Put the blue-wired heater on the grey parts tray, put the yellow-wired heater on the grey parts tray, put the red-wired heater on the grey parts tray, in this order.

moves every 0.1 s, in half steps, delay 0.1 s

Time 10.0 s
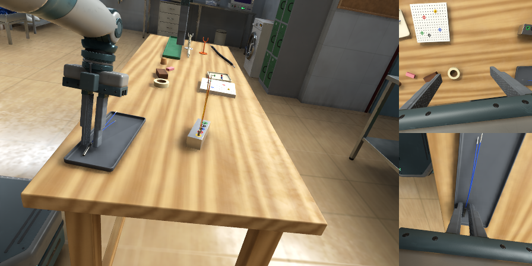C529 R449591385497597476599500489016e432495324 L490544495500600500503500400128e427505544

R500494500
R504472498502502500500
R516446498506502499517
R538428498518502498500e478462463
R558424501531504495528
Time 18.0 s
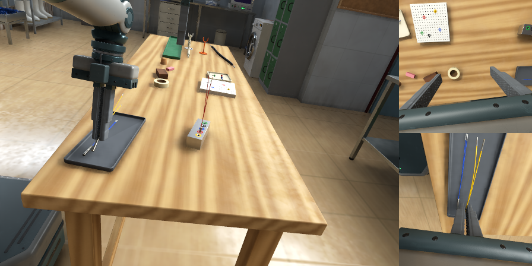C529 R455585383497597476599500489005e432490324 L490544495500600500503500400128e427505544

R500528500
R500534500
R500528504500502498500
R498520504
R498514504500500498511
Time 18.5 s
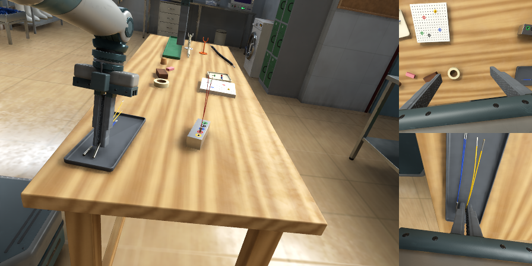C529 R455590384497597476599500489006e432493325 L490544495500600500503500400128e427505544

R498508502
hold
hold
R500494500
R504472502502500500500
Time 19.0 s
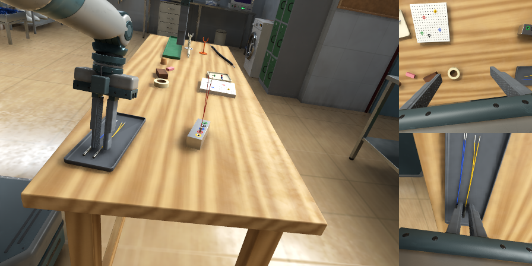C529 R455591384498597476599500489017e432494325 L490544495500600500503500400128e427505544

R512446503506502499517
R531428510518502498500
R550422518533504496521
R570432524543506495500
R583444528549506494512e473502455
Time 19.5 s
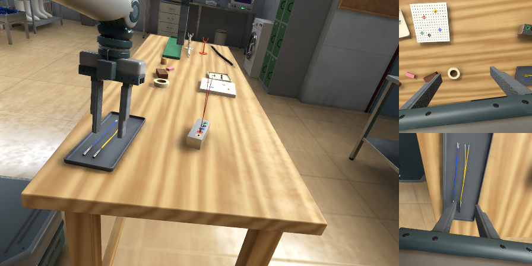C529 R461581386498599487599500487048e430490321 L490544495500600500503500400128e427505544

R593458531549506492500
R599468534549506492500
R600476538552506490500
R600482538552506490500
R600486538552506488500
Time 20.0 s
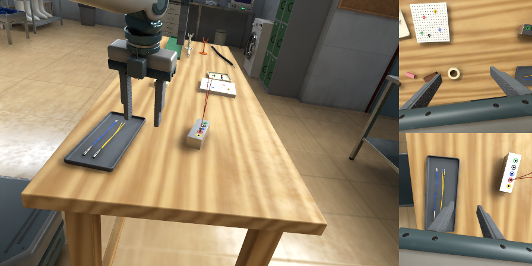C529 R480574393503598520599501483060e426492313 L490544495500600500503500400128e427505544

R600488540552506488500
R600490542550506488500
R600494544550506488500
R599498548550508488500
R595502551548508487500
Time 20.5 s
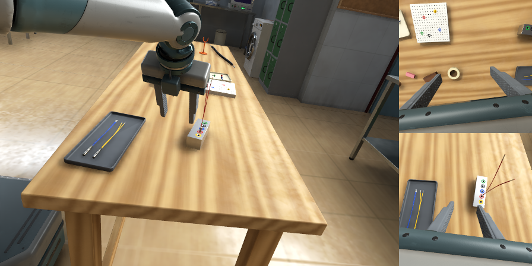C529 R500572401510585552598500480060e425504313 L490544495500600500503500400128e427505544

R579512549539506490500
R559522543527504493500
R535522532
R516514520
hold
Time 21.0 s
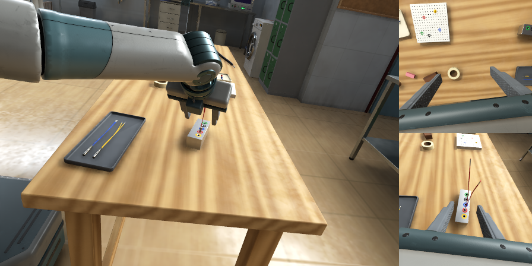C529 R513575409515571568597501477060e428517321 L490544495500600500503500400128e427505544

hold
hold
hold
hold
R499514510502500498470
R500530520502500498460e511516525
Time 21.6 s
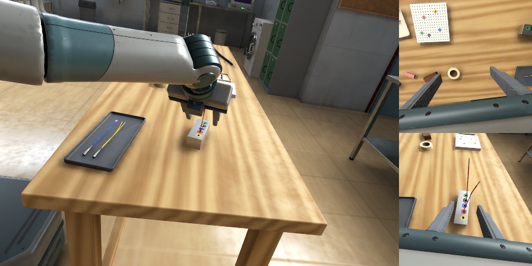C529 R514575410516571569597500477058e429518322 L490544495500600500503500400128e427505544

R501540522500500500475e509520529
R502538518500500500494e509522529
R499528510e506518521
R498518504
hold
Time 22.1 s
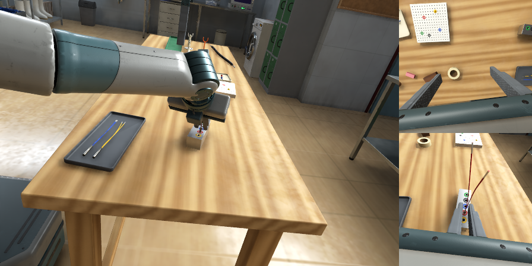C529 R515582413516570569597500477014e429521325 L490544495500600500503500400128e427505544

R498502500
hold
R498500500500500500493
hold
hold
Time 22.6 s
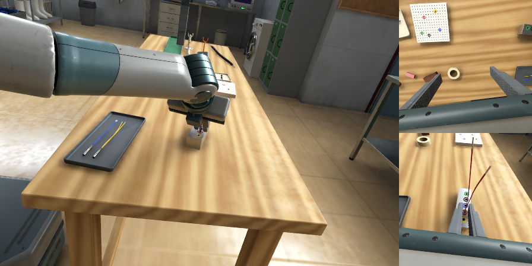C529 R515583413516570569597500477005e429522326 L490544495500600500503500400128e426505544

hold
R498496500
R498488500
R498474500
R498452500
R494432497498500500500
